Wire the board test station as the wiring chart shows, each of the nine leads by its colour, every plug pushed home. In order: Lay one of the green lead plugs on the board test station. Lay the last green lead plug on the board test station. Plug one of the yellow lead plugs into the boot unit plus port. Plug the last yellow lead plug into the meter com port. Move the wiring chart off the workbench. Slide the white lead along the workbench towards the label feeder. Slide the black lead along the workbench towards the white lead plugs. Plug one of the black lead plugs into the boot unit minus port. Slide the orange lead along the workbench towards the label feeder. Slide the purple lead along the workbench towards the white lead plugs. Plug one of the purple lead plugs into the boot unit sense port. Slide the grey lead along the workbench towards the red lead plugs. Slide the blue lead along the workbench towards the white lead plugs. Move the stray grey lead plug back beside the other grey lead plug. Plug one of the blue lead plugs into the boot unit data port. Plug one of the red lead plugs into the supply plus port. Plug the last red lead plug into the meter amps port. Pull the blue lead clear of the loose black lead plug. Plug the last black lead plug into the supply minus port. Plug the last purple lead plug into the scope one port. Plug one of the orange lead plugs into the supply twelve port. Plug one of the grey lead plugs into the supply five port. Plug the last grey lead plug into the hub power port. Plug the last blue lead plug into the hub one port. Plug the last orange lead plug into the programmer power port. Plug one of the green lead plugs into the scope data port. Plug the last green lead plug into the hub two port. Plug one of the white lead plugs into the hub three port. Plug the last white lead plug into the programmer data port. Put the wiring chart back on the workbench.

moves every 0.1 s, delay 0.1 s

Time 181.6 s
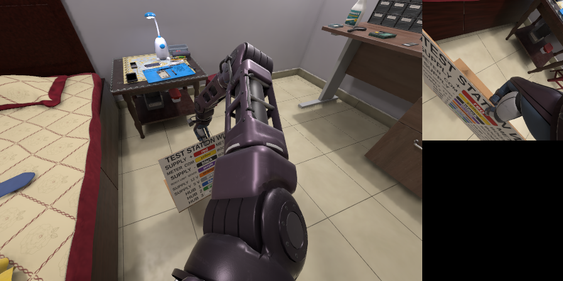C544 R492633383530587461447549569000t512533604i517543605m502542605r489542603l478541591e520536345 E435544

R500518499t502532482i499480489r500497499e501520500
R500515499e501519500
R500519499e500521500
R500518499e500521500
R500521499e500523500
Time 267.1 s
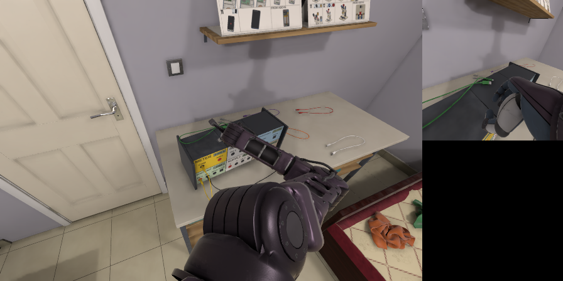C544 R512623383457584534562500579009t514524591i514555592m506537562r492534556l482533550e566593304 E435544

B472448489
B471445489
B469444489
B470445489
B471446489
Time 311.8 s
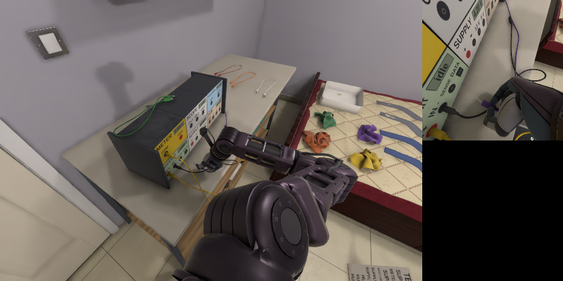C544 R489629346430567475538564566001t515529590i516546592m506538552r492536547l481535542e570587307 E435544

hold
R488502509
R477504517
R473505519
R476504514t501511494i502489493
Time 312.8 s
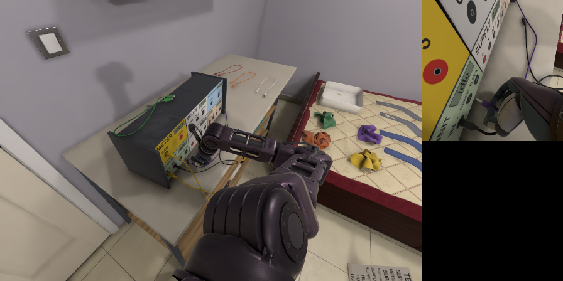C544 R480631353430567475538564566001t514529590i515546592m506538552r492536547l481535542e562587318 E435544

R497500500t501509496i502491495e500496503
R493500500e497492508
R491500500e496492509
R494500499e498496505
hold
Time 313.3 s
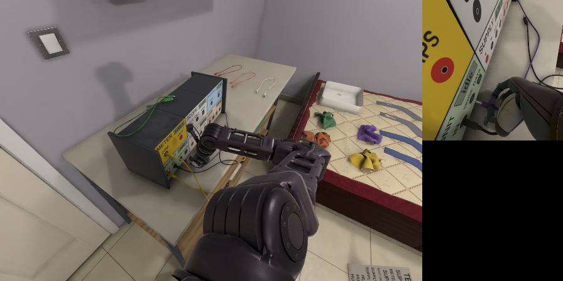C544 R477631353430567475539564566001t514528591i518546593m506538552r492536547l481535542e561585320 E435544

hold
hold
R501502502t503510495i499490494
R502503503
R502503502
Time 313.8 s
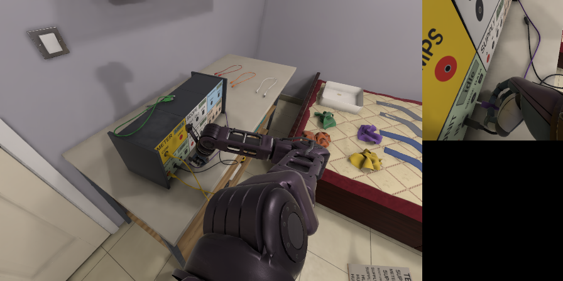C544 R478632354430567475539564566001t514528591i518546593m506538552r492536547l481535542e561585320 E435544

hold
hold
hold
R498499499
R496498499
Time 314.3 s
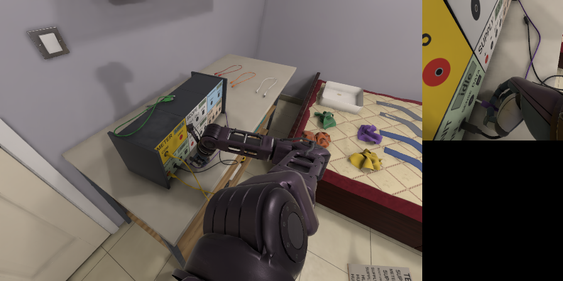C544 R478632354430567475538564566001t515528591i517546592m506538552r492536547l481535542e561585320 E435544

R495498499
R495499500
R496500500t503511494i501490493
R496500501t503512494
R496499501
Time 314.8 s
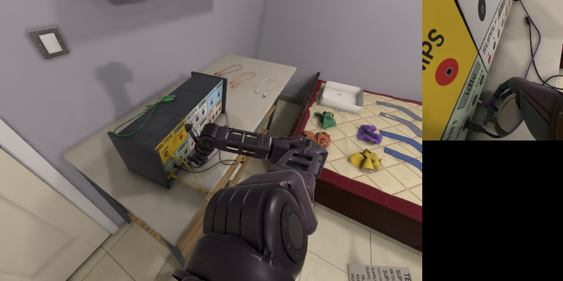C544 R476632354430567475539564566001t515528591i516546592m506538552r492536547l481535542e560584321 E435544

R497497503t502513493i502489493
R497496504t503516491i503487491
R498501499t503518490i503485489
Rt504518489i504483488
Rt503518490
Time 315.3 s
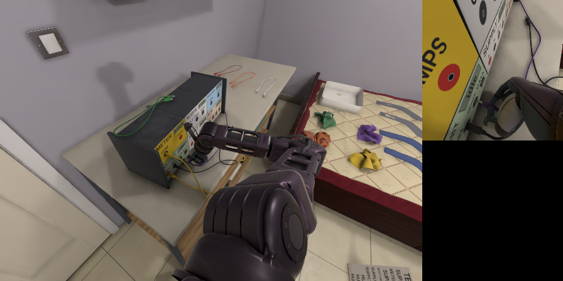C544 R476632354430567475539564566000t515529590i516546592m506538552r492536547l481535542e559585322 E435544

hold
hold
hold
R501500498t503519488i505481486
R503500497
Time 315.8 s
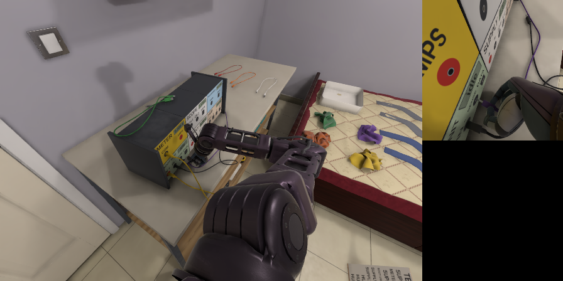C544 R476632354430567475538564566000t515529591i515546592m506538552r492536547l481535542e559585321 E435544

R503500497t502518489i504483487
Rt502513493i503487491
Rt501510495i502490494
hold
hold
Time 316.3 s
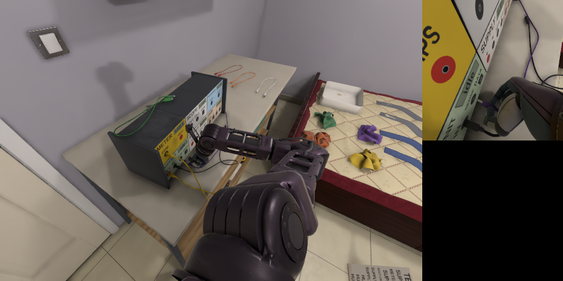C544 R477632354430567475538564566000t515529591i516546593m506538552r492536547l481535542e561585320 E435544

hold
R500498499
R500496499
hold
hold
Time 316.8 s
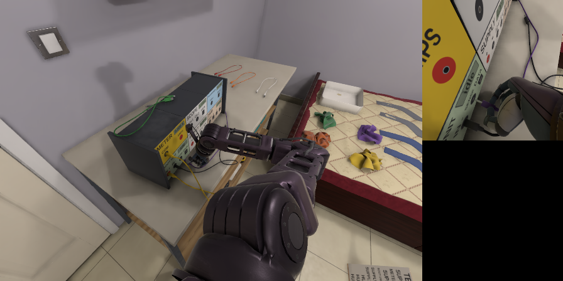C544 R477631354430567476538564566001t514529591i517546593m506538552r492536547l481535542e561585320 E435544

Rt502511494i501489492
hold
Rt502512494i501488492
hold
hold
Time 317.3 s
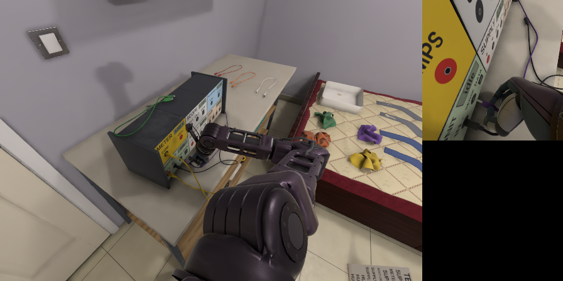C544 R477631354430567475538564566001t515529591i516546593m506538552r492536547l481535542e561585320 E435544

R498500500
R497500501
R496500501
R496500501
R496500501
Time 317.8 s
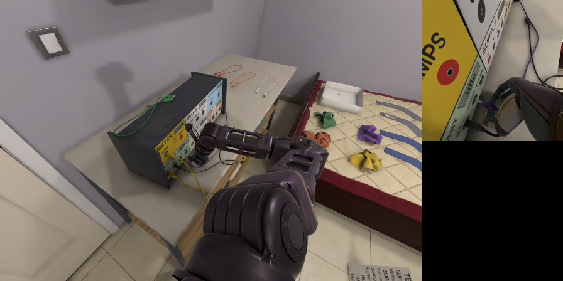C544 R477631354430567475538564566001t515529591i517546593m506538552r492536547l481535542e560585321 E435544

R497498502
R496496503t503513493i502487491
R496496503t504515491i502485489
R498501499t505517490i503484488
Rt505518489i504483488
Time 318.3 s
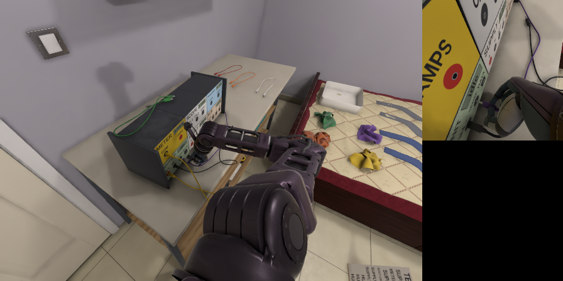C544 R476630355430567475539564566000t513529591i515546593m506538552r492536547l481535542e559584322 E435544

hold
hold
hold
hold
R502500498t503517490i504485489
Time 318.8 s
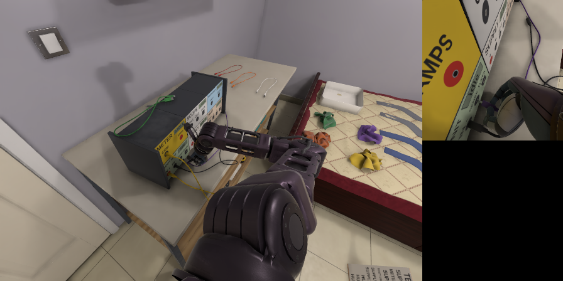C544 R476631354430567475538564566000t515529591i515546593m506538552r492536547l481535542e560585322 E435544

R505500497t502512494i502489493
Rt502510495i502491494
hold
Ri501490494
hold
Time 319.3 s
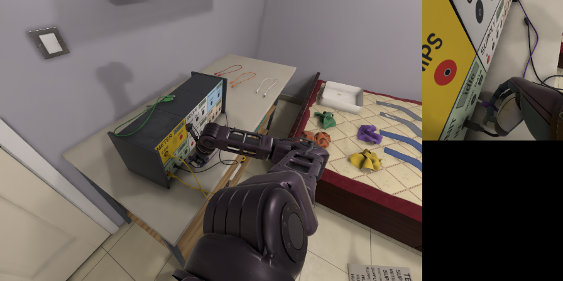C544 R477631354430567475538564566001t515529591i517546593m506538552r492536547l481535542e561585320 E435544

hold
R500499499
R501499498
R502500498
R502500498499498499500
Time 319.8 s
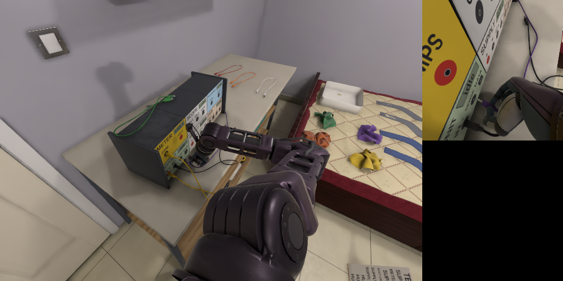C544 R478631354430567475538564566001t515529591i515546593m506538552r492536547l481535542e561585320 E435544

R501500499498494496500
R500500500497491494500
R499500501496491493500e492484516
R499500501497493494500e493482515
R500500500498496497500
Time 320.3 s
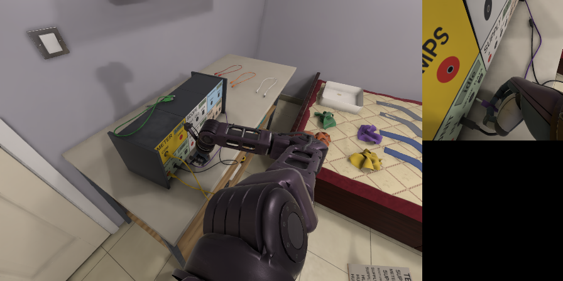C544 R479631353439571465536564567001t515529591i515546593m506538552r492536547l481535542e559579325 E435544

hold
hold
hold
hold
R497499500
R495499501
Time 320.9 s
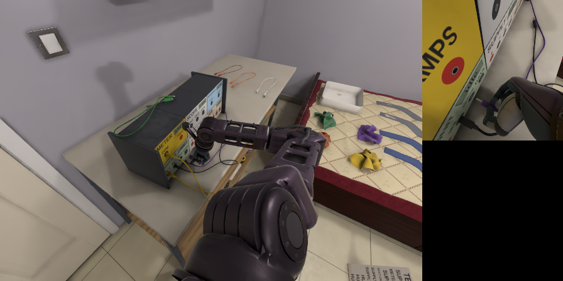C544 R479631353440571463535565568001t515529591i515546593m506538552r492536547l481535542e559579326 E435544

R494499502
R494499502
R495499501
R496499500
R496500501501501500500t501512494i502489493
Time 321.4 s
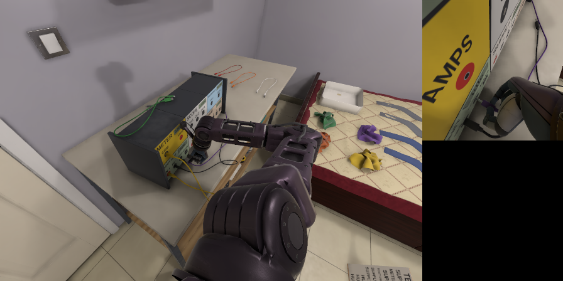C544 R477631354441571463536565568001t515529591i515546593m506538552r492536547l481535542e557578327 E435544

R495500502501502500500t502514493i503487492
R497500502501502500500t502514492i503487491
R498500501t503515491i503485490
Rt504517489i504484488
Rt504519488i504483487
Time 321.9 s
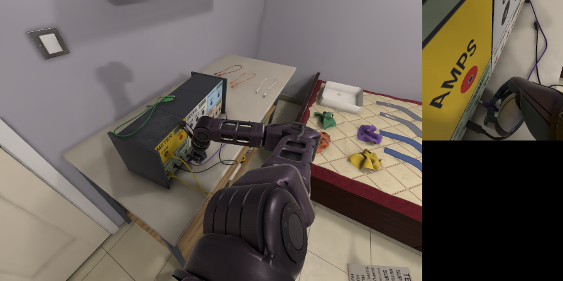C544 R476631355439572465537564568001t514529591i515546593m506538552r492536547l481535542e556578328 E435544

Rt504520488i504482486
R498500500500501500500
R496499501501504501500
R494499502501508502500t504520487
R493499502502510503500
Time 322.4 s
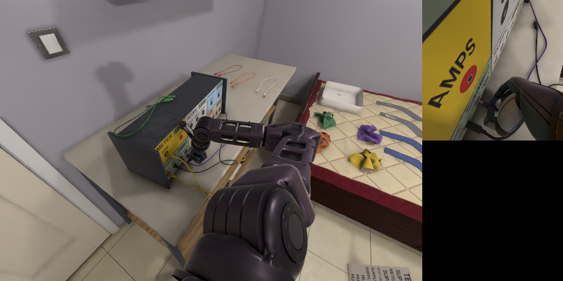C544 R475631355439571466538564567000t514529591i516546593m506538552r492536547l481535542e556578328 E435544

R493500502502510503500
R492499502502509503500
R491499503502506502500
R490499504
R489499504e495494507
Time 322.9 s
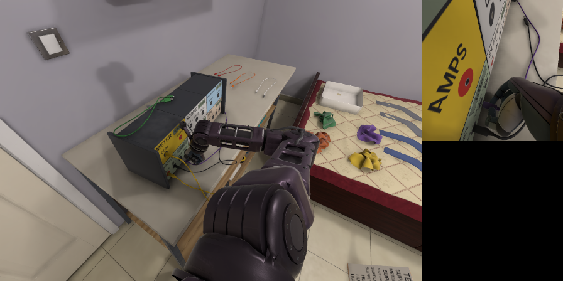C544 R473631356431569478544564563000t512530590i516547593m506538552r492536547l481535542e555581327 E435544

R488499504
R490499503t505519488i504480485
R498500500500500500500
hold
hold
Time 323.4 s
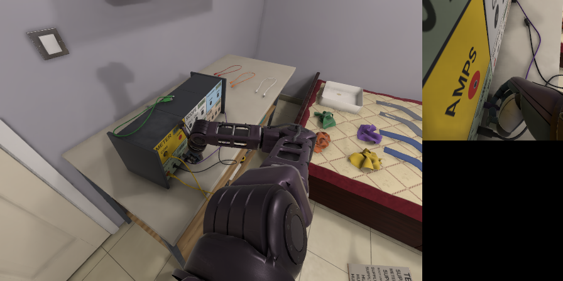C544 R472631357431569479545564563000t511530590i516547593m506538552r492536547l481535542e554579329 E435544

hold
hold
hold
R498500500500500501500
R498500499t505514493i503486490m500500502r500499501l500500501
Rt503502498i500499496m500499505r500499505l501498504
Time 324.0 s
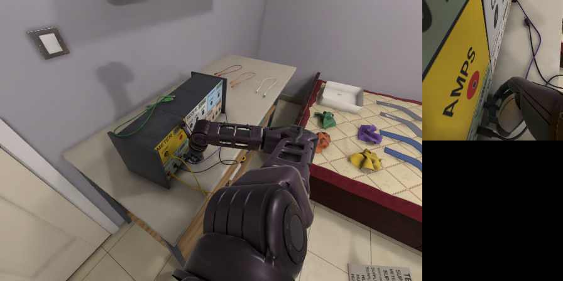C544 R473631357431569478544564563000t512530590i516547593m506538552r492536547l481535542e555580328 E435544

Rt503494501i499509499m500497507r500497506l500498505
Rt502492501i499510499m500499507r500499506l501498506
R499500500t502491502i499510500m500500505
Rt500496500i499504500r500501503
Rt500500499r500500502l500500501
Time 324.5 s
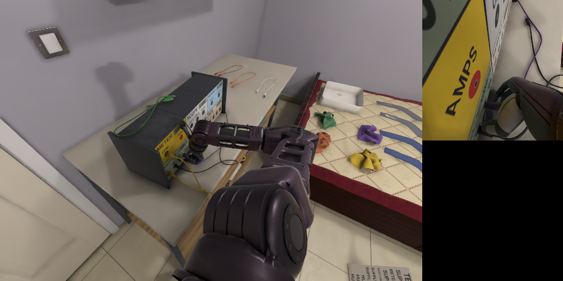C544 R473631357431569478544564563012t515522591i514557591m506536561r492534554l482533549e556580327 E435544

Ri500499500
Ri500499500
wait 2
R513490500503496498500t500501500i500498500
R526480501506491496500t500506498i501494498m500501499r500500498l500500499
R532474500511484494500t500502499i500497499m500501500r500500499l501500500
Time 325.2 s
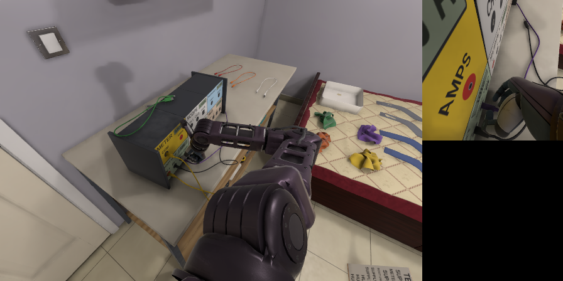C544 R476628357432570478543562566010t514523590i514556591m506536562r492534556l482533550e557580326 E435544

R527475499515478492500t501507498i501494498m500500498r500500498l500500498
R523475498518474490500t500498501i499502501m499500501r500500501l500500501
R520476497518473490500
R518476495518473490500t500496502m500500502
R517476495519473490500i500502501e515490486
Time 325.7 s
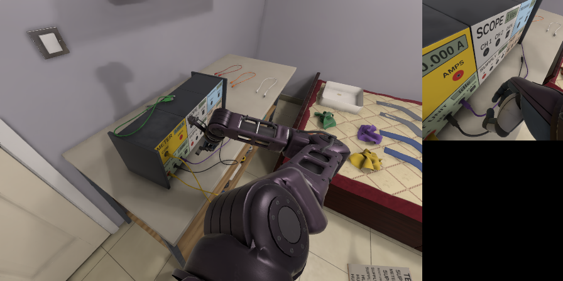C544 R489617356453585476519536591008t514525590i515554591m505537562r492534555l482533550e567577318 E435544

R515476496519473490500e514491486
R513475497518472490500e511500485
R508475498518472490500e507502489
R503474501518473490500e504499495
R497474503518473490500e499502501
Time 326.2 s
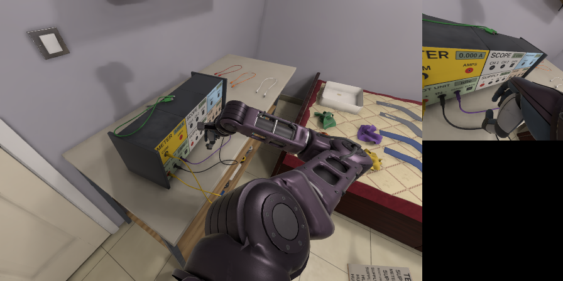C544 R497603356479597491473503596009t515524591i515555592m505536562r492534555l482533550e573575311 E435544

R492475506518473490500e496501505
R487477508519473490500e493502509
R484479509519473490500e490501512
R481481510519473490500e489500514
R480483510518473490500e488501514
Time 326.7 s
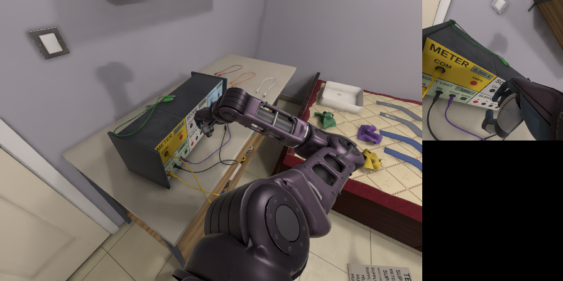C544 R492593360493599514436485575009t515524591i515555592m505536562r492534555l482533550e571576314 E435544

R479484510518473490500e489499514
R478485510518473490500e487499515
R477485511519473490500e487498515
R476485511519473490500e486499515
R476485512519473491500e485497515
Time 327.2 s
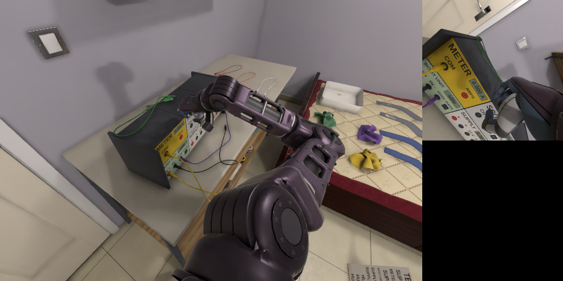C544 R482585367497591542407482532009t515524591i515555592m505536562r492534555l482533550e564575322 E435544

R476485512518474491500e486492515
R477485512517475491500
R478485511516477492500
R478486510514479493500
R480488509512482494500
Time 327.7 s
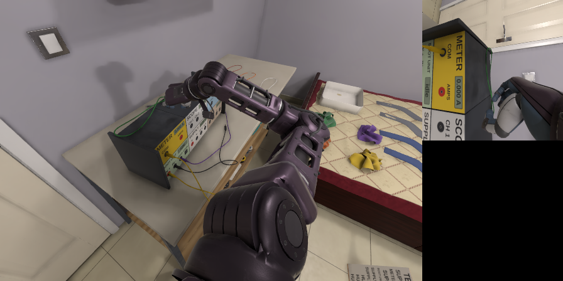C544 R471578373487576563401494487009t515524591i515555592m505536562r492534555l482533550e558570329 E435544

R487492505508489496500
R494496502
hold
hold
hold
B499498501
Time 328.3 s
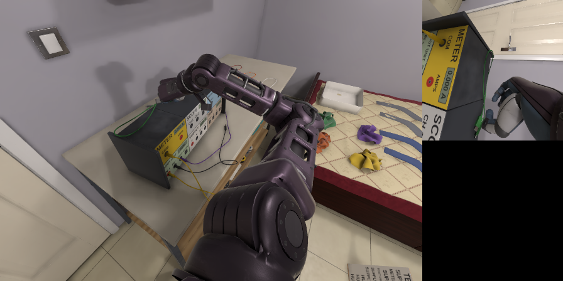C544 R467575376482571568403500474009t515524591i515555592m505536562r492534555l482533550e554566333 E435544

B498491503
B497481507
B495471511
B493462515
B492455517
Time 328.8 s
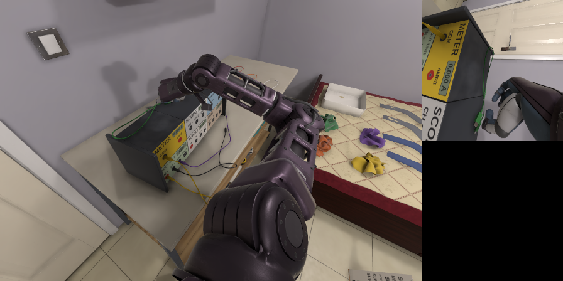C544 R467575376482571568403500474009t515524591i515555592m505536562r492534555l482533550e555566335 E435545

B492449520
B491446521
B491444522
B491444522
B491446521
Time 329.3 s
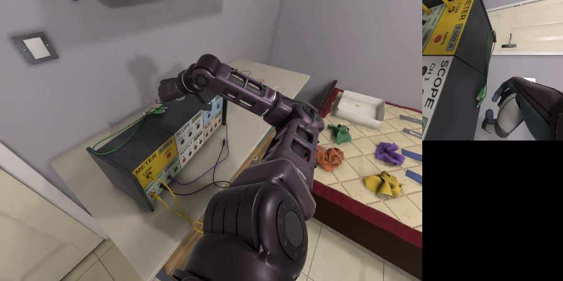C544 R467575376482571568403500474009t515524591i515555592m505536562r492534555l482533550e555566336 E435544

B492450519
B493456517
B494463515
B495472512
B496480508
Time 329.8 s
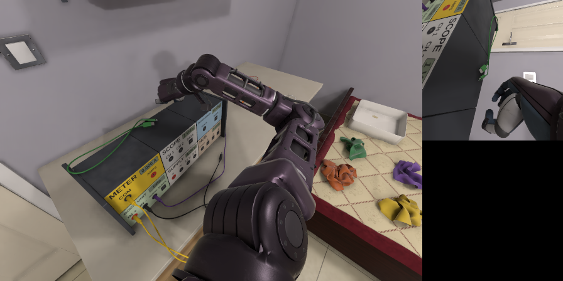C544 R466575375482571568403500474009t515524591i515555592m505536562r492534555l482533550e554566333 E435544

B498491503
B498494502
B496489504
B492478509
B488468513
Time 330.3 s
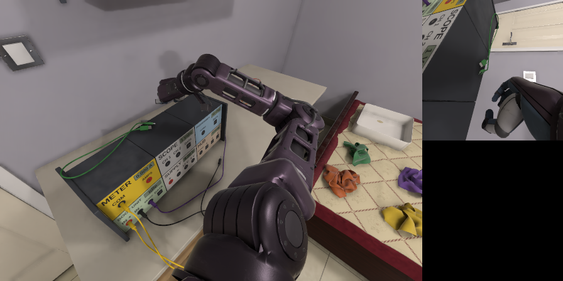C544 R467575376482571568403500474009t515524591i515555592m505536562r492534555l482533550e556566336 E435545

B485459516
B483452518
B482448520
B481446521
B481445521
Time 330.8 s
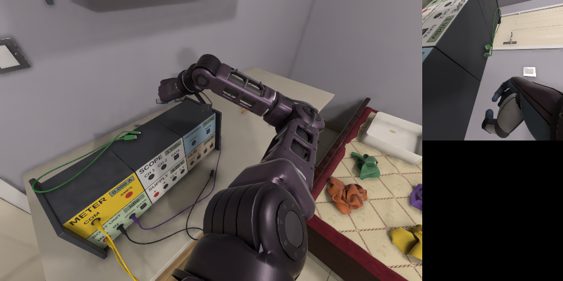C544 R467575376482571568403500474009t515524591i515555592m505536562r492534555l482533550e554566333 E435544

B481445521
B482450519
B484455517
B487464514
B490472511
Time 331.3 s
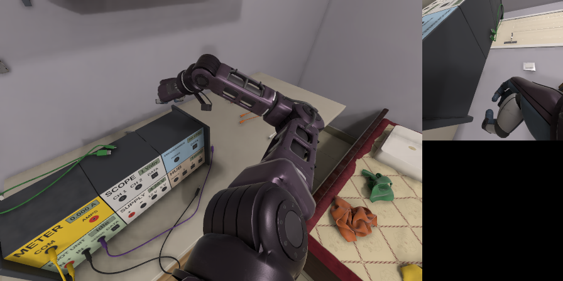C544 R466575375482571568403500474009t515524591i515555592m505536562r492534555l482533550e553566332 E435544

B493481507
B497491503
B496494503
B492487506
B486476511
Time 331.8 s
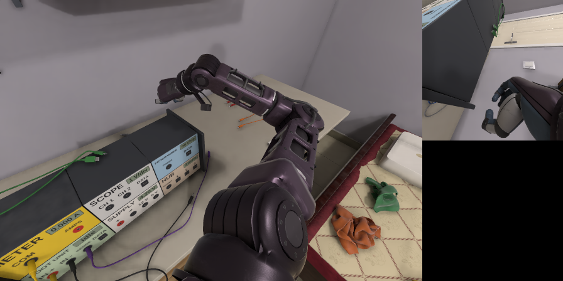C544 R467575375482571568403500474009t515524591i515555592m505536562r492534555l482533550e556566334 E435544

B480465515
B475457519
B471451522
B469447524
B469445524
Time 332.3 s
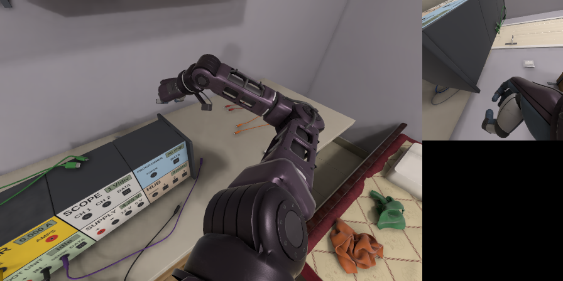C544 R467575376482571568403500474009t515524591i515555592m505536562r492534555l482533550e556566335 E435544

B470446524
B471450522
B474456520
B479463516
B484472513
